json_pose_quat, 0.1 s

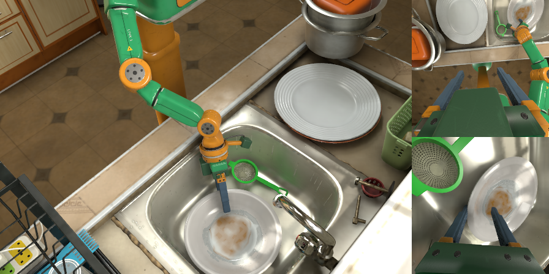R 477 -280 32, 37 -22 -90, 76 -48 43, 52. L 330 -5 473, 0 0 -100, 0 -100 0, 80. Camera 819 -608 939, -46 39 -80, 71 70 -7
{"right": {"position": [0.477, -0.280, 0.032], "rotation": [0.193, 0.853, 0.472, 0.111], "gripper": 0.052}, "left": {"position": [0.330, -0.005, 0.473], "rotation": [0.001, -1.000, -0.001, 0.001], "gripper": 0.080}}

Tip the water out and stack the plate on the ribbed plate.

{"right": {"gripper": 0.012}, "left": {"rotation": [0.000, -1.000, -0.001, 0.000]}}
